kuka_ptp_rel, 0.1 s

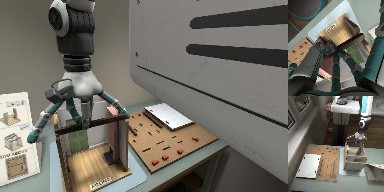R joints -32 41 119 1 21 27, 431 236 246, 0 0 -100, 100 8 0, 6, tips 0 -10 145, 111 -36 130, 6 10 146, -6 10 146, -112 -36 129. Torso joints 934. Base. Camera 58 258 469, 82 -45 -36, -46 -89 5

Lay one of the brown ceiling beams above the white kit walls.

PTP_REL {A1 -0.11, A2 0.26, A3 0.01, A4 0.01, A5 -0.27, A6 0.10}
GRIP(7.2)
